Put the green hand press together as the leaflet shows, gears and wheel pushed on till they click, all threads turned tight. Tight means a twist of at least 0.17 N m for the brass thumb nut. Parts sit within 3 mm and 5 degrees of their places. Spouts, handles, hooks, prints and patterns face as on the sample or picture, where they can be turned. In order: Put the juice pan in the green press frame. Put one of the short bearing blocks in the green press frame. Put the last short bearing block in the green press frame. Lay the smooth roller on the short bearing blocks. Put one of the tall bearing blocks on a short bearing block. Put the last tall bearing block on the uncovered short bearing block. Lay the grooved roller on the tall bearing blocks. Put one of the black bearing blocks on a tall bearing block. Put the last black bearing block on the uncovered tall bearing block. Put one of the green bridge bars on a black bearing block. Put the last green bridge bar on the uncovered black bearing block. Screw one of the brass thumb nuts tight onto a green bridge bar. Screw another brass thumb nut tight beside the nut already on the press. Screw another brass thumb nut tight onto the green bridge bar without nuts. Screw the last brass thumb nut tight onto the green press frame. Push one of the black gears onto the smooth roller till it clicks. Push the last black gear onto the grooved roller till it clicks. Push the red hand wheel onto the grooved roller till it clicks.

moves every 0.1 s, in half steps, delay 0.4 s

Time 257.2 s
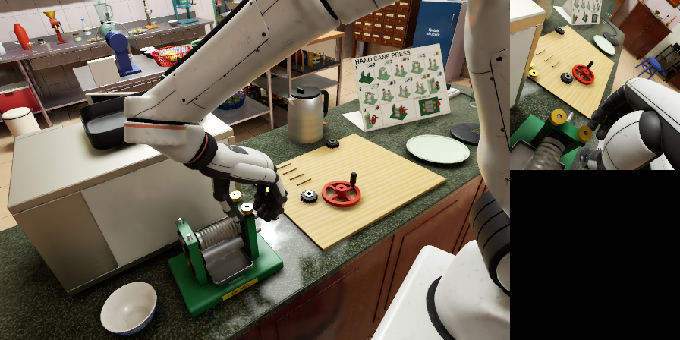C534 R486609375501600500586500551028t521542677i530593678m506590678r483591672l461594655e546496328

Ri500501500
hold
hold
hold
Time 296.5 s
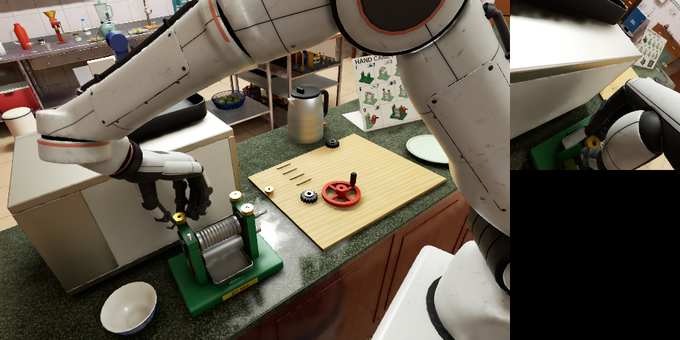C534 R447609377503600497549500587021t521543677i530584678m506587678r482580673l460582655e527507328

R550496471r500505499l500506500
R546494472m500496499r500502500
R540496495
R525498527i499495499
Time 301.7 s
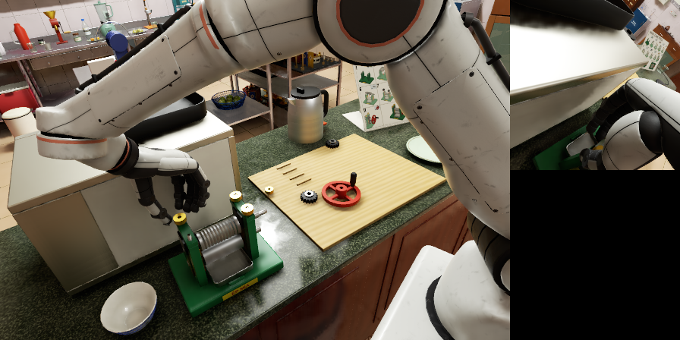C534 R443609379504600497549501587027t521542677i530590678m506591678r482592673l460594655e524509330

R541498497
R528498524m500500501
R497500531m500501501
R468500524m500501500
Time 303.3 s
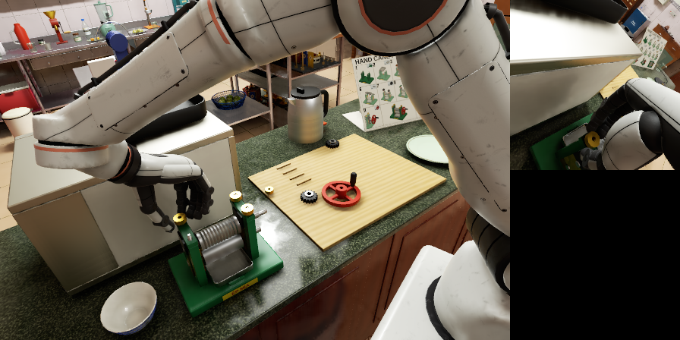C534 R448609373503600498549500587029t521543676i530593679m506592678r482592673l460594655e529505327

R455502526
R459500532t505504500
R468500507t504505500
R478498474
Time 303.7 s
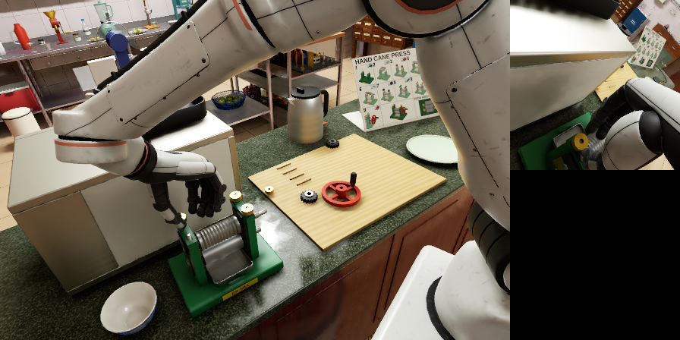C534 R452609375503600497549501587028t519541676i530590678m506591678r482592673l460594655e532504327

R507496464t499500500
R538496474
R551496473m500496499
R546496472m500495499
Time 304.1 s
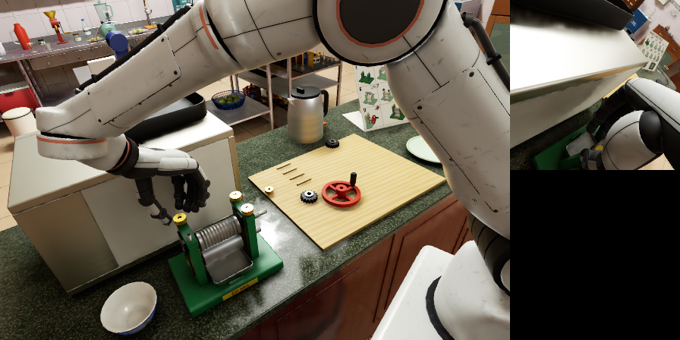C534 R443609379504600497549501587027t522542677i530590678m506591678r482592673l460594655e524509330

R538498496m500499500
R528498524
R498498533
R465500523
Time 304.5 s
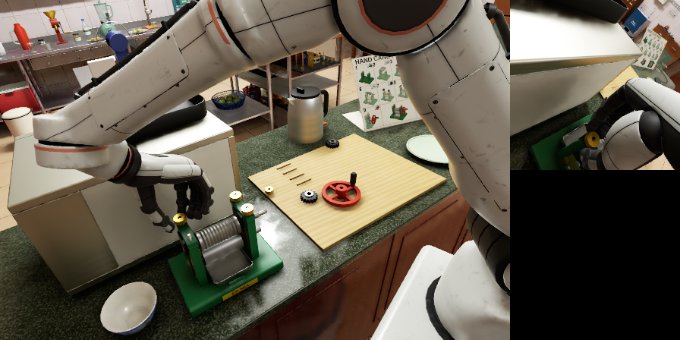C534 R448609373503600498549500587029t521542677i530593679m506592678r482592673l460594655e529506327

R455502526
R459502532t505504499
R468500507t504505499
R479498473
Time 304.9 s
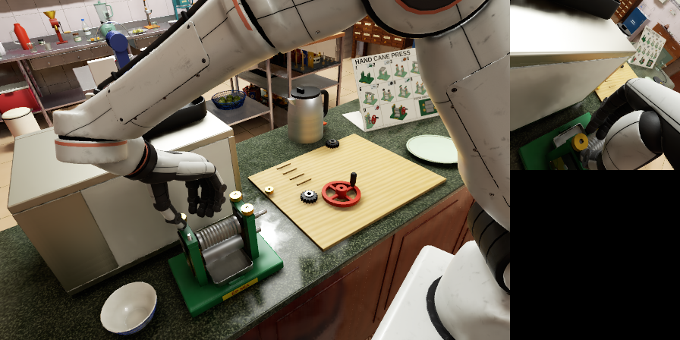C534 R451609376503600497549501587029t518540677i530590678m506590678r482592673l460594655e530505328

R507496464t499500500
R537496475
R551496473
R546494472m500495498
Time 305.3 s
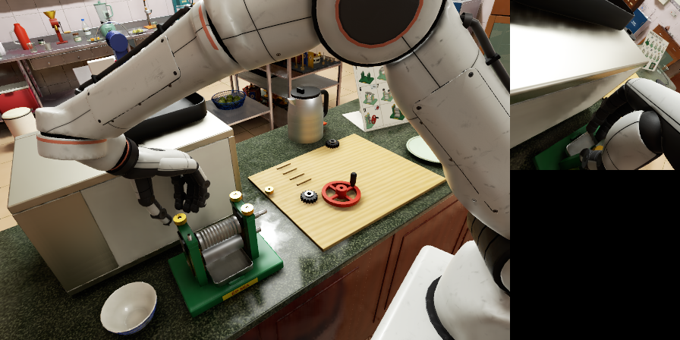C534 R443609379504600497549501587027t522542676i530590678m506591678r482592673l460594655e524509330

R538498496m500499499
R527500525
R498500533
R470500520
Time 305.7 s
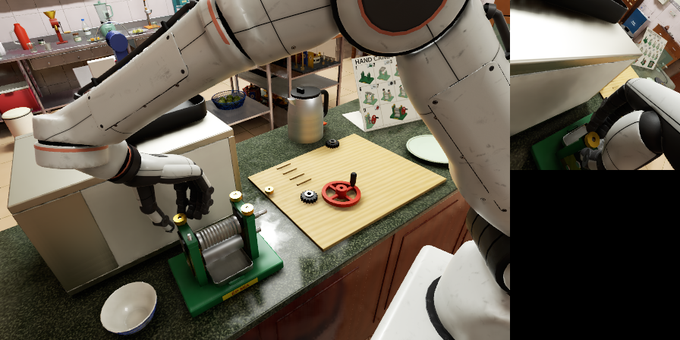C534 R448609373503600498549500587028t521543676i530593679m506592678r482592673l460594655e529506327

R472500509
R489498505t505504500
hold
Rt504505499
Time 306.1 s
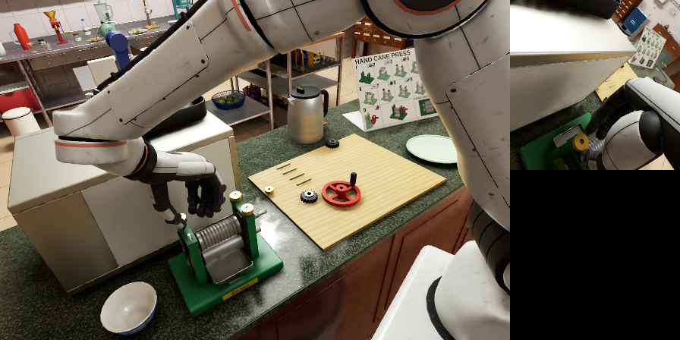C534 R452609375503600497549501587028t519541677i530590678m506591677r482592673l460594655e532504327

Rt503506499
R499498506
R486498522t502507499
R473500528
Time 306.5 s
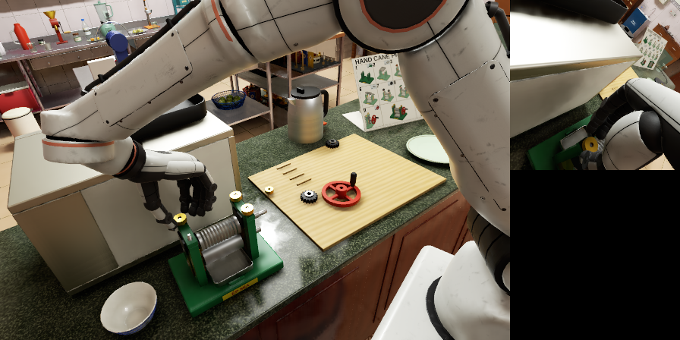C534 R448609376504600497549500587030t521539677i530590678m506591677r482592673l460594655e529506328

R471500503t502507498
R481498472t500502499
R510496464t498497500
R540496473t498496501
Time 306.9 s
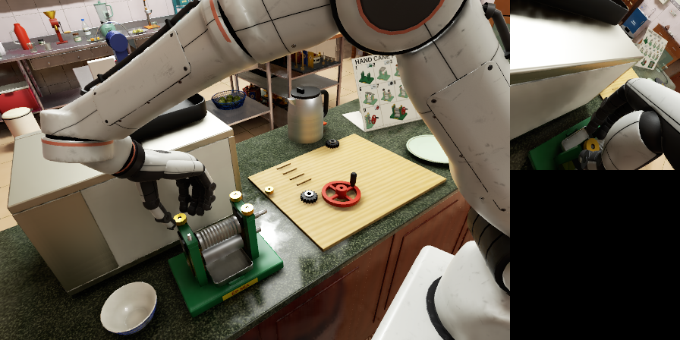C534 R447609378503600498549500587030t522540677i530590678m506591677r482592673l460594655e527507329

R553496472
R545494474m500495499
R536498500m500499500
R525500527
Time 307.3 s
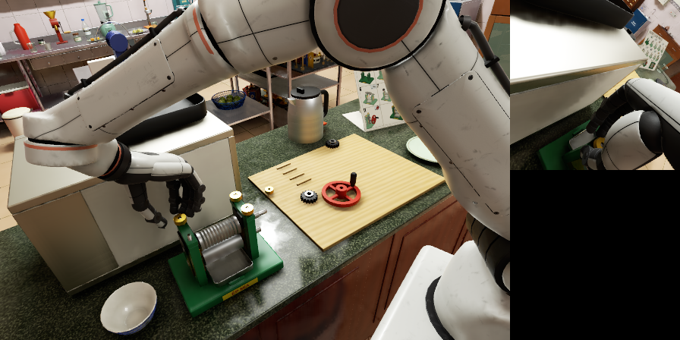C534 R443609376504600498549500587026t523545676i530590678m506594679r482592673l460594655e525509328

R494500531
R465500523
R454500528
R461500531
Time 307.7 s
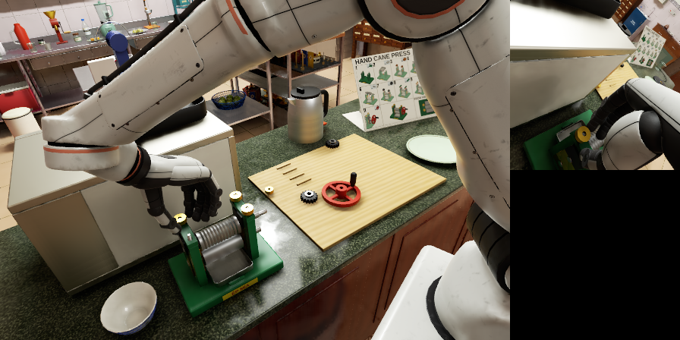C534 R452609372503600498549500587027t522542677i530592678m506590678r482592673l460594655e532503326

R469500504t503506499
R481498472t501503499
R510496464t500501500
R540496473t500499500
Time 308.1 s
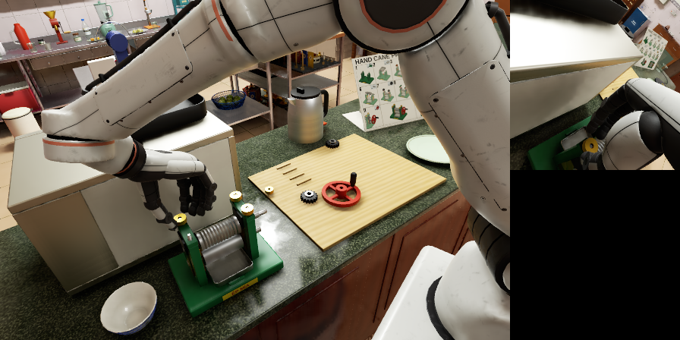C534 R446609379504600497549500587030t520539677i530590678m506590678r482592673l460594655e526508330

R550496471
R547494473m499495499
R539498500m500499500
R525500527
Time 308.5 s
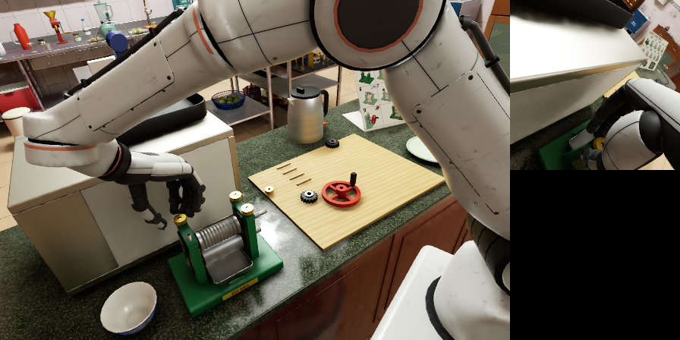C534 R443609376504600498549500587028t522543676i530590678m506595679r482592673l460594655e525509328

R492500532m500501500
R465500523
R456500527
R461502531t504504500
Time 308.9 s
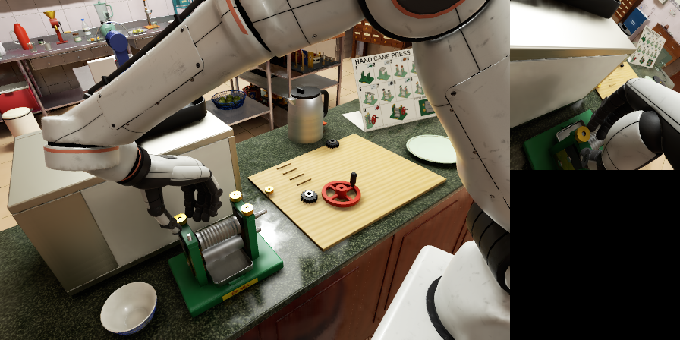C534 R452609372503600498549500587027t522542676i530591678m505590678r482592673l460594655e532503326

R469500504t503505500
R481498472
R510496464t499500500
R538496474t499499500
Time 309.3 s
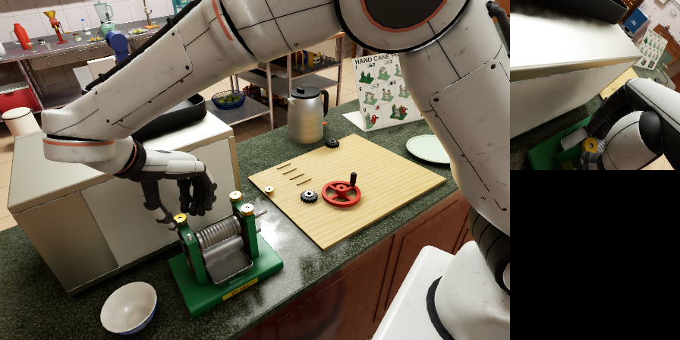C534 R447609378504600497549500587031t519538677i530590678m506591678r482592673l460594655e527507329

R550496471m500496499
R545494474m500495499
R540498499m500499500
R527498525
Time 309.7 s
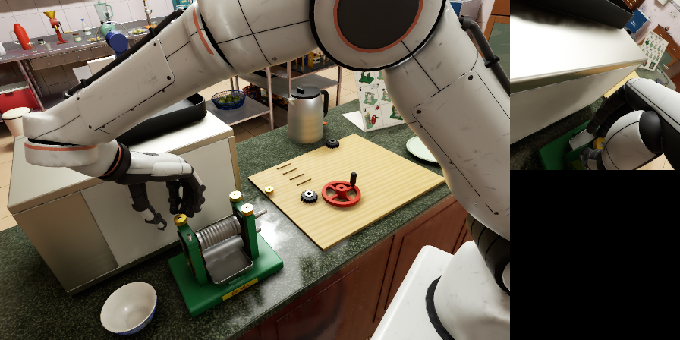C534 R443609376504600498549500587028t522543677i530590678m506595679r482592673l460594655e525509328

R494500531
R465500523
R456502527
R461502531t505504499
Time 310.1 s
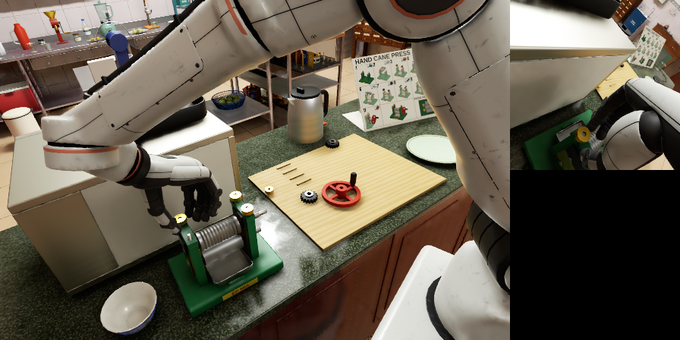C534 R452609372503600498549500587027t521542677i530592678m506590678r482592673l460594655e532503326

R469500504t504506499
R481498472t501503500
R510496464t499500500
R538496474
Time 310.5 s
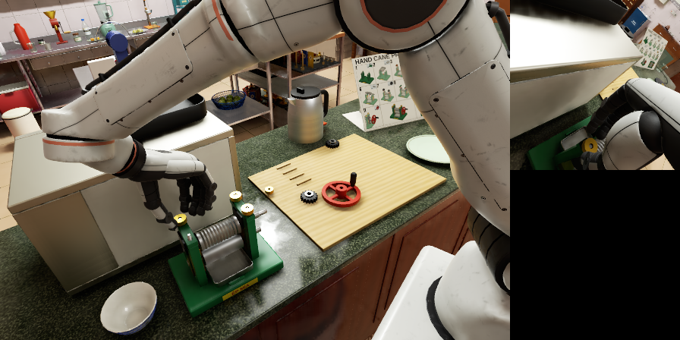C534 R447609378504600497549500587031t519538677i530590678m506590678r482592673l460594655e527507329

R552496470
R545494474m500496498
R539498500m500499499
R527498525499498498500
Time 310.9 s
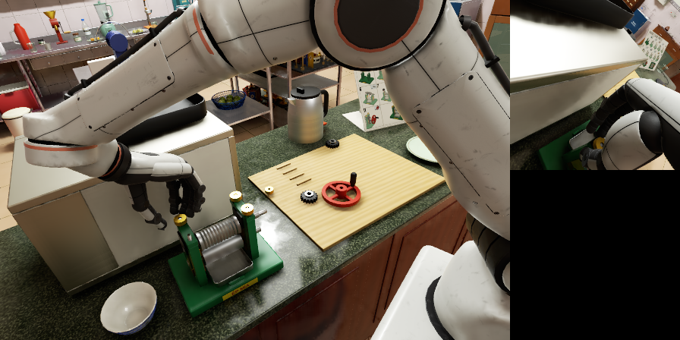C534 R443609376504600498549500587028t522543677i530590678m506595679r482592673l460594655e525509328

R507498529499484498500
R490500514498474501500
R491500504500482500500
R497498502500494500500t503501500
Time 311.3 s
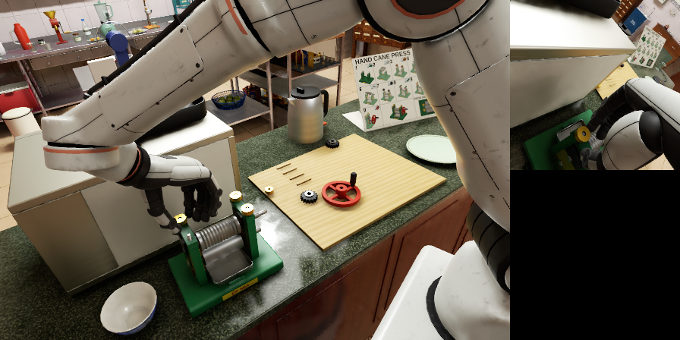C534 R452609372503600498549500587027t521542676i530591678m506590677r482592673l460594655e532503326

hold
R501498502501500502500t504502500
Rt504503500
Rt504504500
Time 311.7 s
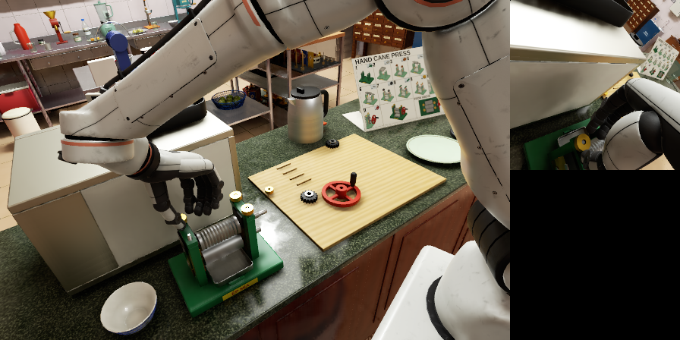C534 R452609376504600497537501593028t519541677i530590678m506590677r482592673l460594655e534502327

R501498502500498500500
R492498503500484500500t503505499
R484498501498470501500
R484498498499464503500t503505499
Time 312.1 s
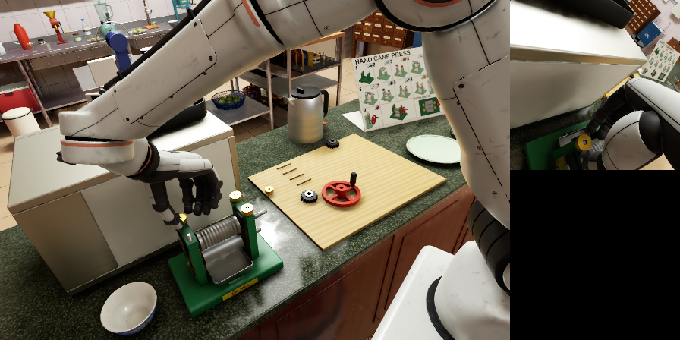C534 R451609376504600498536501593029t521540677i530590678m506590677r482592673l460594655e534502327

R491498497499468503500t503505499
R498498497499480503500
Rt501503499
hold
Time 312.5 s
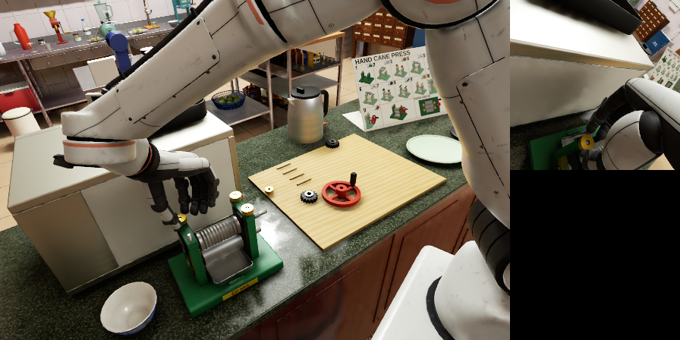C534 R449609376504600497525502597028t521541677i530590678m506590677r482592673l460594655e536501326

Rt500502500
Rt499500500i500497500m500498501r500497500l500496500
R503496501t498499500i500495500m500496500r500495500l500495500
Ri500495500m500495500r500495500l501495500
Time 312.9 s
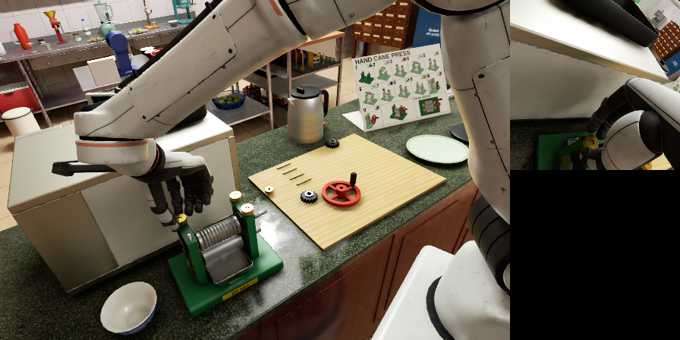C534 R448609375504600498509502600025t523544676i530590678m506590677r482592673l460594655e539499326

Rt499499500i500495500m500495500r500495500l501495500
Ri500500499m500496500r500495500l500495500
R502498499i500501499m500495500r500495500l500495500
Rt500508498i500494498m500498499r500495500l500496500
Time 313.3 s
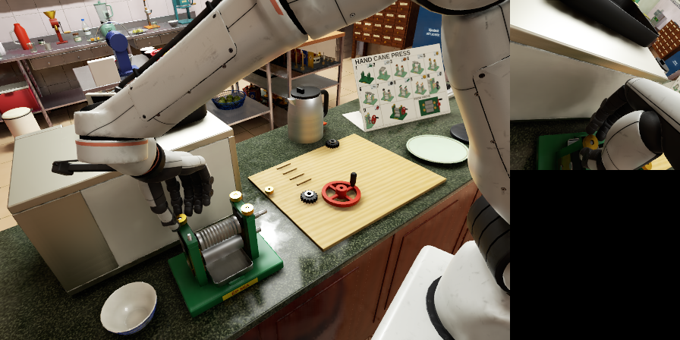C534 R447609375503600498509502600023t522543676i530587678m506587678r482587673l461590655e539499326

Rt502519495i499487497m500496498l500497500
Rt503529491i499483495m501493496
Rt503525491i499485495
Rt502525492i499484495m501491496r500499500l500499500
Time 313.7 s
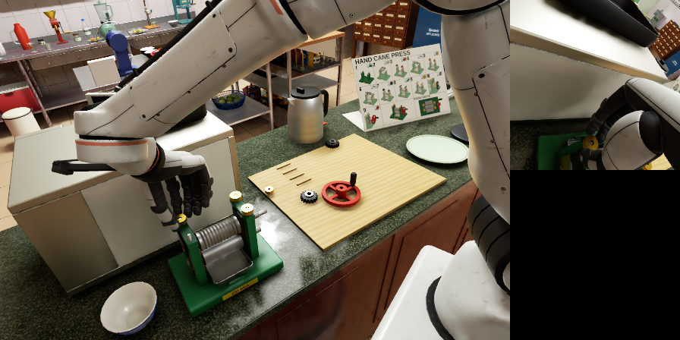C534 R447609375503600498510502600022t521542676i530587678m505583678r482581673l461584655e539499326

Rt502524492
hold
hold
R503500501502516499500
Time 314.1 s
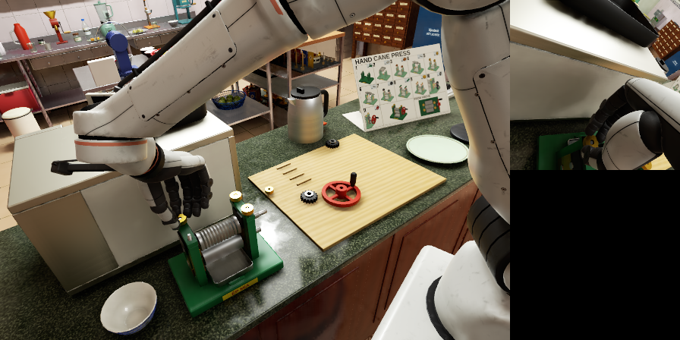C534 R447609375503600498509502600016t522547675i530584678m506584678r482579673l461582655e539499326

R504500502502532499500
R504500502502536499500t503528490i498482493m501490496
R504500502501536497500t504531488i498480492m501489495
R504500502501538497500t504535486i498478491m501488495
R504500502502538499500
R504500502502538499500
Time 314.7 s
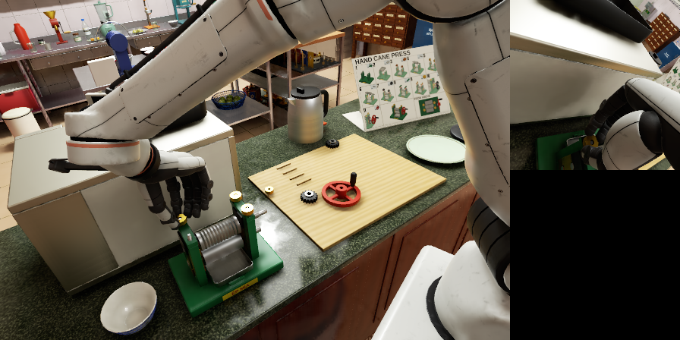C534 R447609375503600498521501598016t521547676i530584678m506584678r482578673l461581655e536501326

R504500502502538499500i499477491
R506502501501538497500
R504508499501536497500t505525489i499484493m500490495
R504508499501536497500
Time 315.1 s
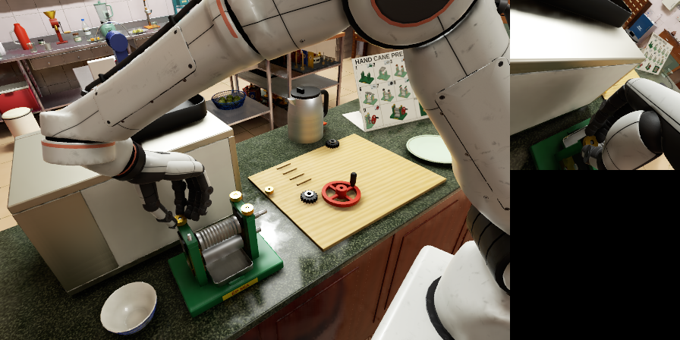C534 R447609375503600498547501588015t521548675i530584678m506584678r482578673l461581655e529506327

R506508501501538497500
R506508501501540497500
R506508501502538499500
R504508499502536499500
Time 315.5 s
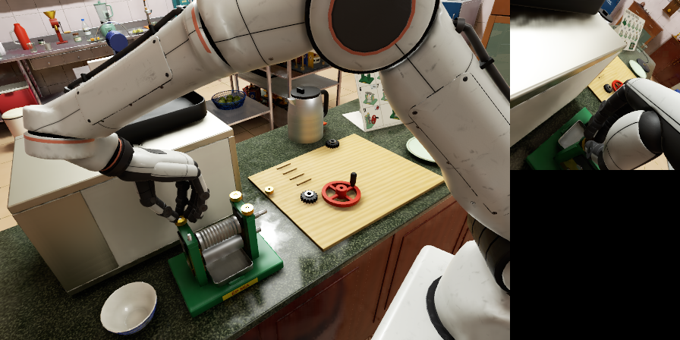C534 R447608376503600498569499572003t520556673i531578676m506582678r482578673l461581655e522511330

R506508498501538497500
R506508498499538498500
R506508498500536500500
R506508498500524500500
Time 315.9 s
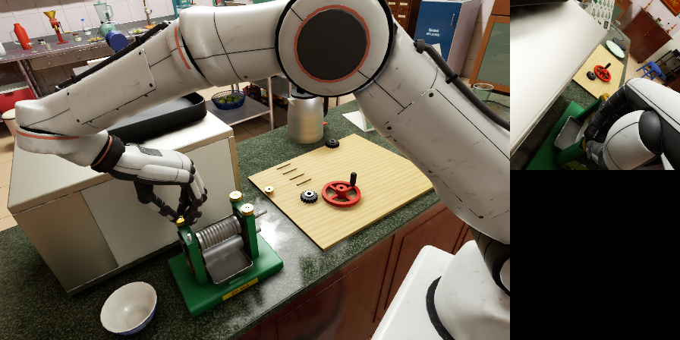C534 R447608376503600498587498550003t518556673i531578676m505582677r482578673l461581655e516517333

hold
R505508497499502498500
hold
hold
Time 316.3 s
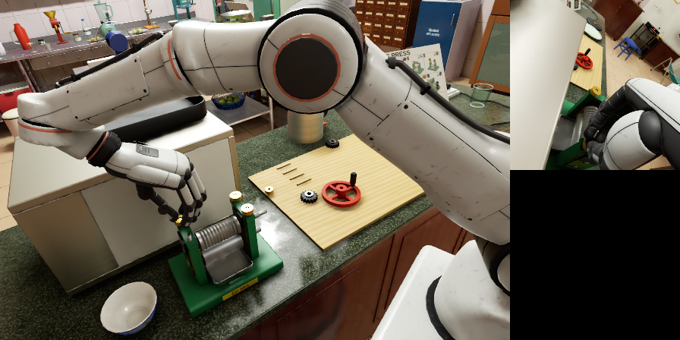C534 R448608376503600498597497523002t516556673i531577676m505583677r482578673l461581655e512523337

R503498501500500500500
hold
hold
hold
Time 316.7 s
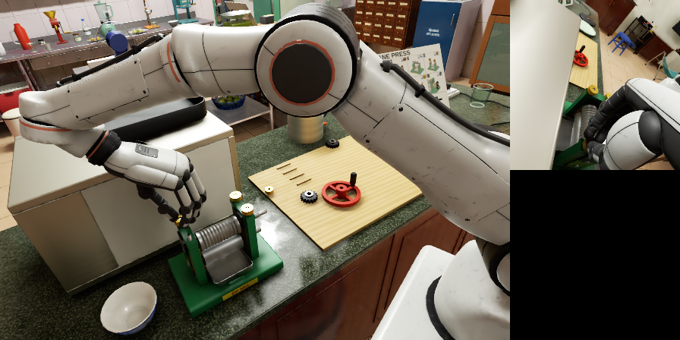C534 R448608376503600498597497522002t516556673i531577676m505583677r482578673l461581655e512524337

R503504498500498500500t508524491i498486494
R505508497500494500500t508518494i498491496m501493497r500502500l500502500
R505508497500492500500t506501500i499503500m501501499r500509500l500509500
R505508497497490499500t505487503i500513501m500508500r500511500l499513500
R503510498497482499500t504484504i500515502m500509501r500512500l500511500
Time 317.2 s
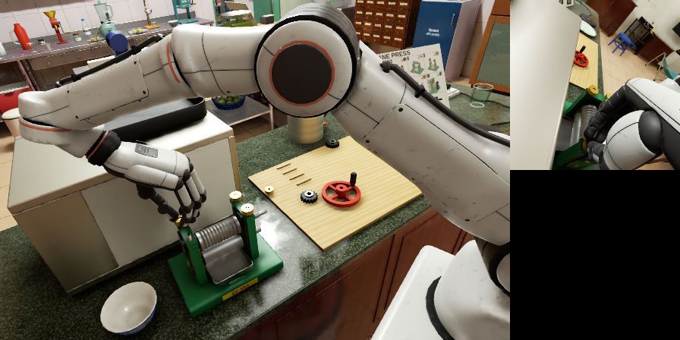C534 R448608376503600498597497523002t516556673i531577676m505583677r482578673l461581655e512523337

R504508499500472500500t504481504i500515503m500508501r500507500l500506500
R502508499500466500500t504479505i500505501m500503500
R501510497497464499500t504478505
R501510497497464499500t504477505i500498500
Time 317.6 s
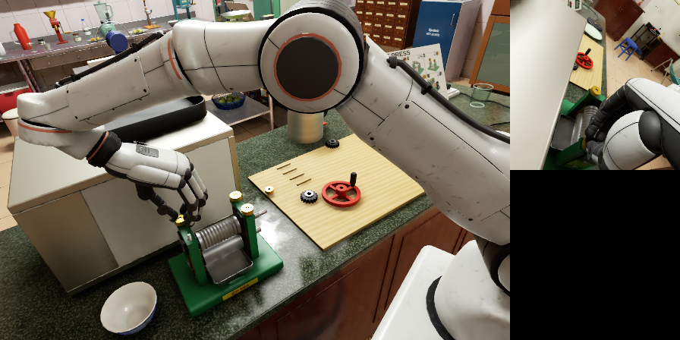C534 R448608376503600498595498530010t519555673i530584676m506588677r482588673l460592655e513522336

R501510497500464500500t503479504
R502498499501464502500t499502500
R503494498499466503500t497510499
R503496498498466501500
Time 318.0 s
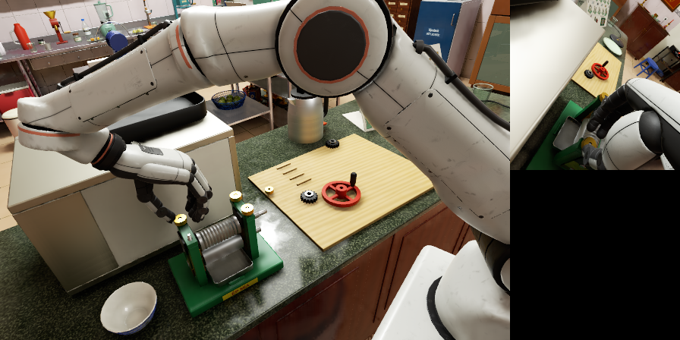C534 R448608376503600497585499553033t523539677i530593678m506593677r482593673l461595655e517517333

R502496499498466501500t499506499
R502496499501466502500
R503496501501466502500
R502498499498466501500
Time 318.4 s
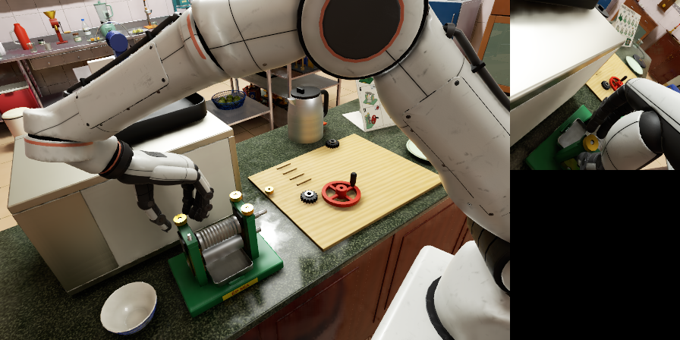C534 R448609375503600497568500573034t522537677i530592678m506593677r482593673l461595655e522512330

R503498501498466501500
R504498499499466503500
R503496498499466503500
R503496498499466503500
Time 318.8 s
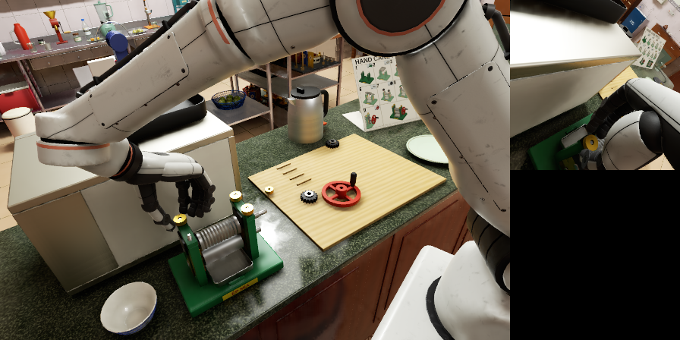C534 R447609375504600498546500589030t521541677i530592678m506593677r482593673l461595655e528507328

R503496501498468501500
R504498502498480501500
R503498501
hold
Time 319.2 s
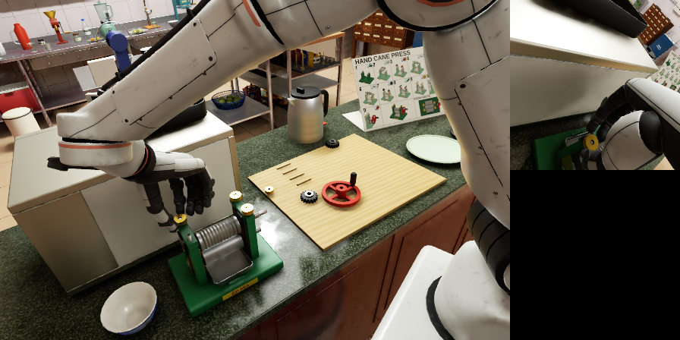C534 R447609375504600498522501598030t521541677i530592678m506593677r482593673l461595655e535502326

hold
Rt500503500i500497500m500498501r500497500l500497500
Rt500505500i500495500m500496501r500495500l500495500
Rt500505500i500494500m500495500r500495500l500495500
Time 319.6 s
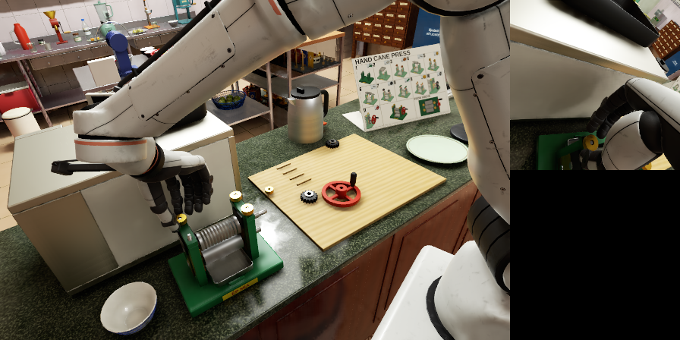C534 R447609375504600497509502600030t521541677i530592678m506593677r482593673l461595655e539500326

Rt500505500i500494500m500494500r500495500l500495500
Rt500500499i500494500m500494500r500495500l500495500
Rt500499500i500500499m500494500r500495500l500495500
Rt501516496i499492497m500497498r500495500l500495500
R504500499t503531490i499485494m501495496
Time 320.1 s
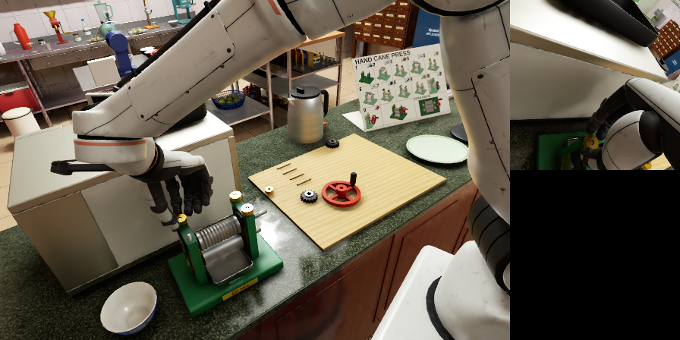C534 R447609375504600497510502599022t522545677i530587678m506589678r482588673l461591655e539500326

Rt503536487i499482494m501493496
Rt503529489i499484494r500499500
Rt503532488i498481494m500491496
Rt504535486i498479492m500490495
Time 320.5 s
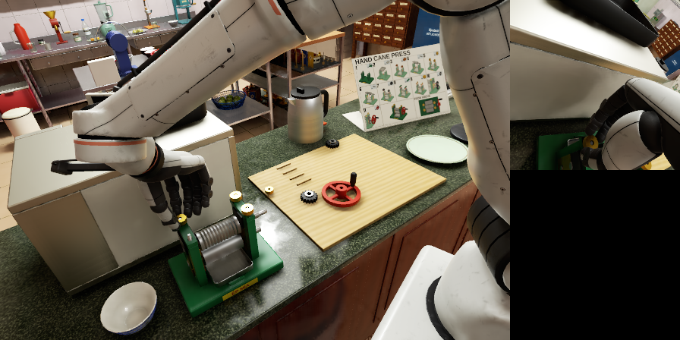C534 R447609375504600497510502599018t521545677i530585678m505585679r482582673l460584655e539500326

Rt504537485i498478492m501489495
R505498504500504500500
R505498504502516499500
R505500504502530499500
R505500504502538499500
R507500503503538498500
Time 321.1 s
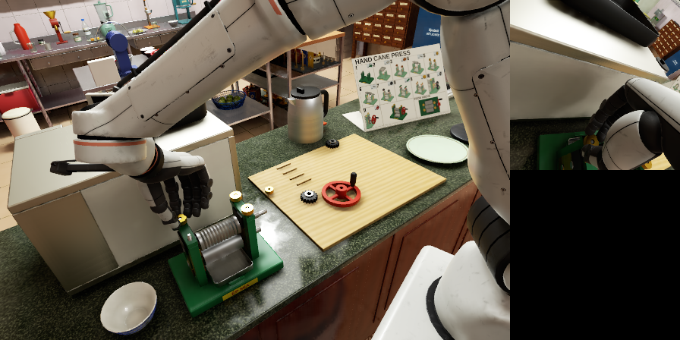C534 R447609374503600497510502600015t521549676i530585678m505585678r482580673l461583655e539499326

R508500504503538498500
R509500503501540497500t510537485i498480492
R509500503501540497500
R509500503501540497500t513537485m500487494
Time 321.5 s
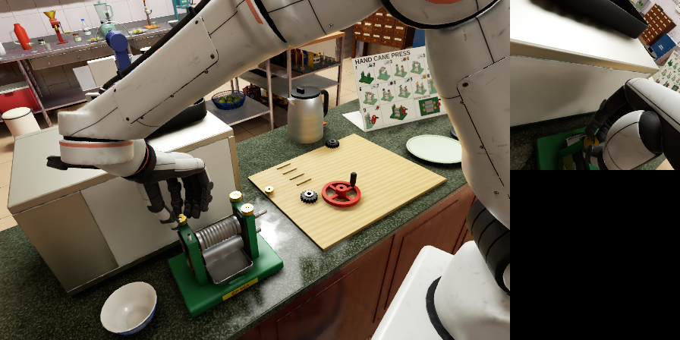C534 R447609375503600497531502595015t517549676i530584678m506587678r482580673l460583655e533503327

R511500502501540497500
R511500502502538496500t515537485
R510500501502530496500
R512502499502522499500t516537485
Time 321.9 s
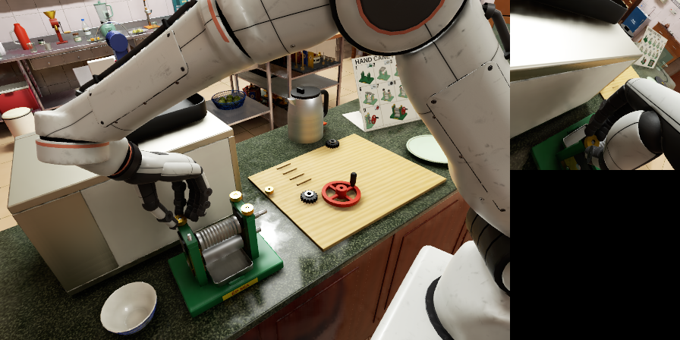C534 R447609375503600497555501583015t515549676i530583678m506587678r482580673l461583655e525508328

R512510499499516498500t504529487m501489496r500498500l500499500
R511510498499514498500
R511510498501514497500t505531487i499485494
R511510498499516496500
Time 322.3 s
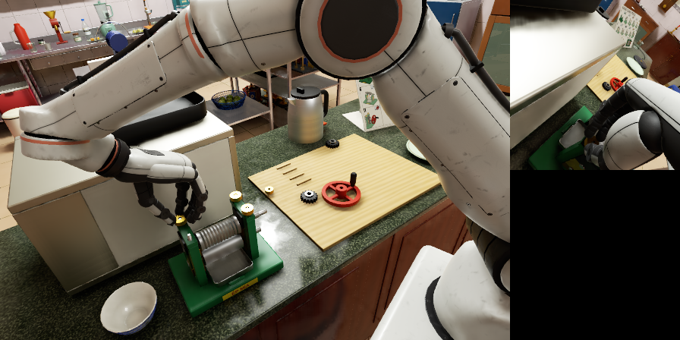C534 R447607376503600498572499570004t522556674i530578676m505585677r482580673l461583655e521512330

R511510498499526496500
R511510498501536497500
R512512497501538497500
R511512495499538498500
